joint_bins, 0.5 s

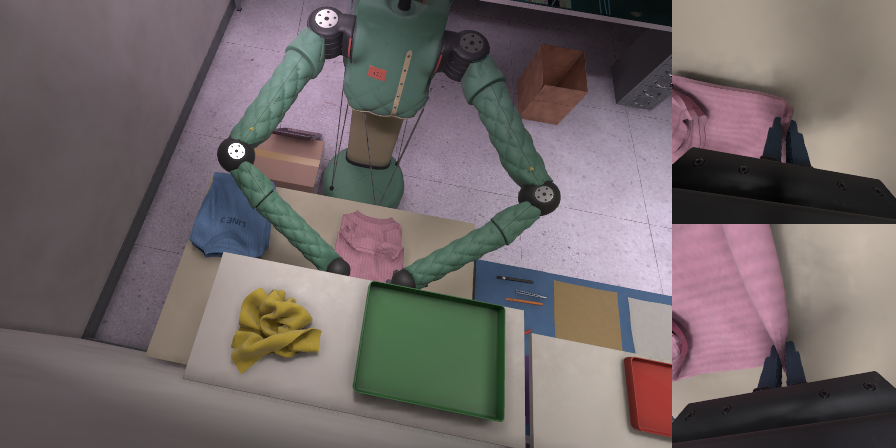R joints 83 25 -109 83 -89 71 -31, 824 -53 44, -11 0 -99, 99 0 -11, 8. L joints 82 35 -107 88 88 -72 -38, 821 174 46, -10 0 -100, 100 -1 -10, 7. Torso joints 731. Camera 1159 -45 1434, -38 -3 -93, -18 98 4

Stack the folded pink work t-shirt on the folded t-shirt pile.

151 143 128 172 116 129 158 14 148 146 130 169 117 124 154 0 127
